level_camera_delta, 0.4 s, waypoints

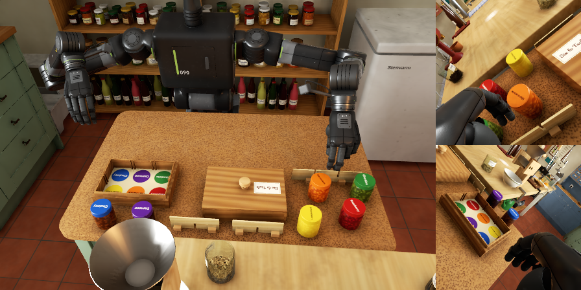R -408 592 837, 4 99 -13, 28 -14 -95, 60, tips 14 9 124, 21 84 125, 4 84 125, -13 85 122, -28 87 109. L 292 645 670, 0 100 0, 10 0 99, 41, tips 15 -19 124, 23 -75 125, 6 -76 125, -10 -40 66, -21 -39 59. Base. Camera 1590, -2 66 75, 100 3 0

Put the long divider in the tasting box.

R500500500500500500501t500500500i500500500m500500500r500499500l500500500 L498517495500500500488t500493500i500508500m500509500r499500500l500500500
